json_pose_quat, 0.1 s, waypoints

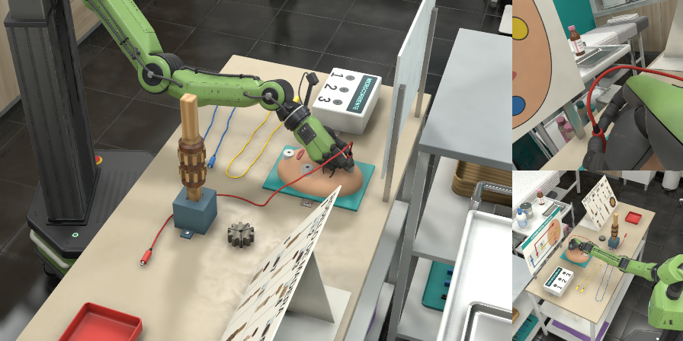R 694 -571 71, 76 4 -64, 10 -99 6, 1, tips 20 36 106, 18 58 109, 6 45 62, -10 44 55. Base. Camera 494 -1913 1155, -1 77 -64, 100 1 0
{"arm": {"position": [0.694, -0.571, 0.071], "rotation": [0.005, 0.905, 0.055, 0.422], "gripper": 0.001, "thumb": [0.020, 0.036, 0.106], "index": [0.018, 0.058, 0.109], "middle": [0.006, 0.045, 0.062], "ring": [-0.010, 0.044, 0.055]}, "base": [0.000, 0.000, 0.000]}

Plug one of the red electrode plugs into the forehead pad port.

{"arm": {"position": [0.692, -0.571, 0.070], "rotation": [0.005, 0.903, 0.054, 0.427], "gripper": 0.000, "thumb": [0.019, 0.045, 0.101], "index": [0.020, 0.048, 0.102], "middle": [0.006, 0.045, 0.063]}}
